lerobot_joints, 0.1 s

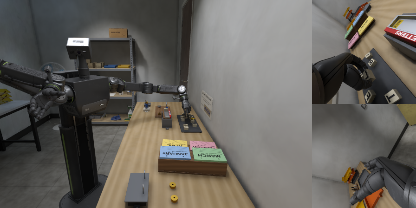R joints 20 128 -9 142 -138 76 35, 437 -428 408, 99 -15 2, -13 -92 -38, 81, tips 13 -10 103, 18 89 104, 3 90 105, -11 90 102, -24 88 86. L joints 61 64 -54 55 107 -71 -79, 561 502 84, 14 10 -99, -55 83 0, 28, tips 12 -18 104, 20 -58 106, 5 -58 106, -8 -34 53, -18 -33 47. Torso joints 685. Base. Camera 1015 -708 566, -49 82 -29, 86 52 0
{"right_j1.pos": 20.2, "right_j2.pos": 127.9, "right_j3.pos": -9.4, "right_j4.pos": 141.9, "right_j5.pos": -137.5, "right_j6.pos": 76.3, "right_j7.pos": 35.0, "right_grip.pos": 100, "right_thumb_x.pos": 12.5, "right_thumb_y.pos": -10.4, "right_thumb_z.pos": 103.3, "right_index_x.pos": 17.7, "right_index_y.pos": 89.0, "right_index_z.pos": 104.3, "right_middle_x.pos": 3.3, "right_middle_y.pos": 89.6, "right_middle_z.pos": 105.3, "right_ring_x.pos": -10.6, "right_ring_y.pos": 89.9, "right_ring_z.pos": 102.2, "right_little_x.pos": -23.6, "right_little_y.pos": 87.9, "right_little_z.pos": 85.7, "left_j1.pos": 61.0, "left_j2.pos": 64.2, "left_j3.pos": -53.6, "left_j4.pos": 54.8, "left_j5.pos": 107.3, "left_j6.pos": -71.1, "left_j7.pos": -78.7, "left_grip.pos": 35, "left_thumb_x.pos": 12.4, "left_thumb_y.pos": -17.7, "left_thumb_z.pos": 104.3, "left_index_x.pos": 20.2, "left_index_y.pos": -58.2, "left_index_z.pos": 105.7, "left_middle_x.pos": 5.2, "left_middle_y.pos": -58.5, "left_middle_z.pos": 105.7, "left_ring_x.pos": -8.1, "left_ring_y.pos": -34.4, "left_ring_z.pos": 52.6, "left_little_x.pos": -18.2, "left_little_y.pos": -33.0, "left_little_z.pos": 47.4, "t1.pos": 685.2, "forward.pos": 0.0, "left.pos": 0.0, "turn_left.pos": 0.0}

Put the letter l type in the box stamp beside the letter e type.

{"right_j1.pos": 20.4, "right_j2.pos": 127.9, "right_j3.pos": -9.5, "right_j4.pos": 142.0, "right_j5.pos": -137.5, "right_j6.pos": 76.3, "right_j7.pos": 35.0, "right_grip.pos": 100, "right_thumb_x.pos": 12.5, "right_thumb_y.pos": -10.3, "right_thumb_z.pos": 103.3, "right_index_x.pos": 17.8, "right_index_y.pos": 89.0, "right_index_z.pos": 104.3, "right_middle_x.pos": 3.3, "right_middle_y.pos": 89.6, "right_middle_z.pos": 105.3, "right_ring_x.pos": -10.6, "right_ring_y.pos": 89.9, "right_ring_z.pos": 102.2, "right_little_x.pos": -23.6, "right_little_y.pos": 87.8, "right_little_z.pos": 85.8, "left_j1.pos": 61.4, "left_j2.pos": 70.9, "left_j3.pos": -52.5, "left_j4.pos": 66.0, "left_j5.pos": 106.0, "left_j6.pos": -68.8, "left_j7.pos": -66.0, "left_grip.pos": 15, "left_thumb_x.pos": 13.4, "left_thumb_y.pos": -22.7, "left_thumb_z.pos": 103.3, "left_index_x.pos": 19.9, "left_index_y.pos": -56.5, "left_index_z.pos": 105.3, "left_middle_x.pos": 5.1, "left_middle_y.pos": -56.8, "left_middle_z.pos": 105.1, "left_ring_x.pos": -8.1, "left_ring_y.pos": -34.4, "left_ring_z.pos": 53.0, "left_little_x.pos": -17.2, "left_little_y.pos": -33.0, "left_little_z.pos": 47.4, "t1.pos": 685.2, "forward.pos": 0.0, "left.pos": 0.2, "turn_left.pos": 0.0}
